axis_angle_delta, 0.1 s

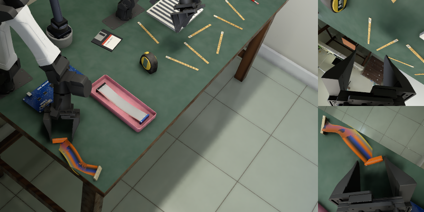R 360 -302 20, 40 -35 -85, -68 -73 -1, 66. L 324 325 118, 58 -17 -80, -22 91 -35, 75. Camera 1007 -873 1337, -31 54 -78, 74 66 17

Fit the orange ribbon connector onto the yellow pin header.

right position: 0.0 0.0 -0.2; rotation: 0.82 0.53 0.23 0.2; gripper: 6.7
